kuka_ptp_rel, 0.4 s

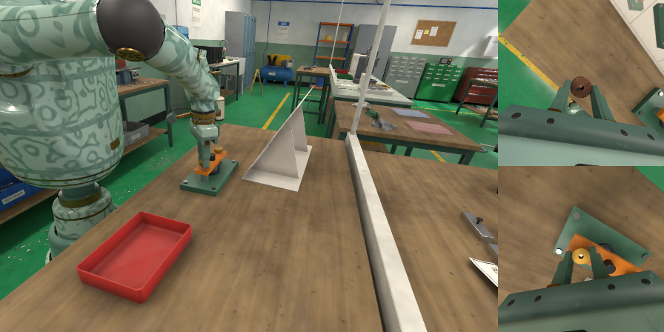R joints 107 17 -120 101 -104 73 -145, 433 -61 88, 0 -1 -100, -42 91 -1, 29. L joints 74 73 -74 126 93 -98 -81, 438 337 144, 33 8 -94, 25 -97 0, 35. Torso joints 355. Base. Camera 523 -742 425, 6 89 -46, 100 -4 6

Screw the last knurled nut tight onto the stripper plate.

R: PTP_REL {A1 -2.62, A2 0.85, A3 3.09, A4 -0.48, A5 -3.43, A6 3.93, A7 46.67}
R: GRIP(19.1)
L: GRIP(25.3)
